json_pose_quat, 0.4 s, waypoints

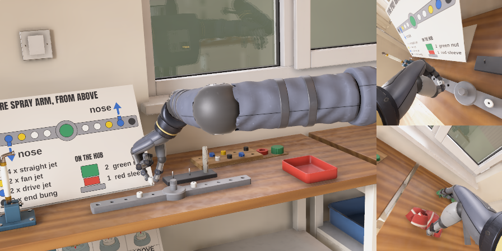R 559 -155 1052, 0 0 -100, 100 0 0, 96, tips 15 -12 123, 21 106 124, 4 106 125, -13 107 122, -28 104 102. L 470 653 866, 0 0 -100, -54 -84 0, 3, tips 15 -35 124, 16 -60 125, 7 -45 63, -10 -43 56, -22 -42 51. Base. Camera -806 761 1314, 96 -16 -24, -18 -98 -6
{"right": {"position": [0.559, -0.155, 1.052], "rotation": [0.000, -0.707, -0.707, 0.000], "gripper": 0.096, "thumb": [0.015, -0.012, 0.123], "index": [0.021, 0.106, 0.124], "middle": [0.004, 0.106, 0.125], "ring": [-0.013, 0.107, 0.122], "little": [-0.028, 0.104, 0.102]}, "left": {"position": [0.470, 0.653, 0.866], "rotation": [0.000, 0.960, -0.280, 0.002], "gripper": 0.003, "thumb": [0.015, -0.035, 0.124], "index": [0.016, -0.060, 0.125], "middle": [0.007, -0.045, 0.063], "ring": [-0.010, -0.043, 0.056], "little": [-0.022, -0.042, 0.051]}, "base": [0.000, 0.000, 0.000]}

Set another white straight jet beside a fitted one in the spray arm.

{"left": {"position": [0.472, 0.651, 0.840], "rotation": [0.002, 0.961, -0.277, -0.003], "gripper": 0.000, "thumb": [0.016, -0.046, 0.121], "index": [0.017, -0.050, 0.121], "ring": [-0.011, -0.043, 0.055]}}
